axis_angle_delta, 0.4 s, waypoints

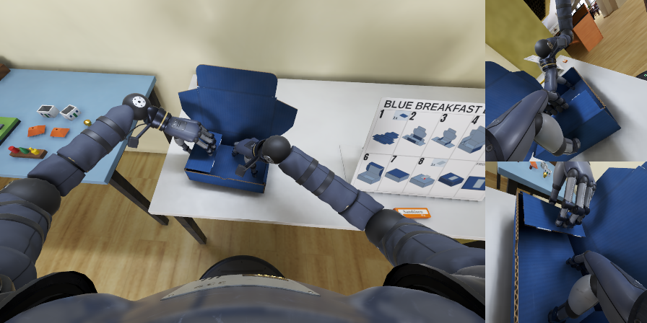R 493 -17 16, 1 1 -100, 80 60 2, 96, tips 16 -8 124, 21 103 125, 4 105 125, -12 105 122, -28 102 104. L 509 132 74, -1 -27 -96, 23 94 -27, 63, tips 15 -8 124, 21 -85 125, 4 -86 125, -12 -86 122, -27 -88 110. Base. Head -1 58. Camera 117 -2 636, 53 -1 -85, -2 -100 0

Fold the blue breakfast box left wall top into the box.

right position: -0.2 -0.1 -0.8; rotation: -0.44 0.85 0.28 1.0; gripper: 9.5; thumb: 0.0 0.2 0.0; index: 0.0 0.1 0.0; middle: 0.1 0.0 0.1; ring: 0.0 0.0 0.0; little: 0.0 0.2 0.0
left position: 0.2 0.9 -2.2; rotation: 0.97 -0.21 0.07 20.0; gripper: 3.9; thumb: 0.0 -1.5 0.0; index: 0.0 1.5 0.0; middle: 0.0 1.4 0.0; ring: 0.0 1.5 0.0; little: 0.0 0.9 -0.1
base: 0.0 0.0 0.0
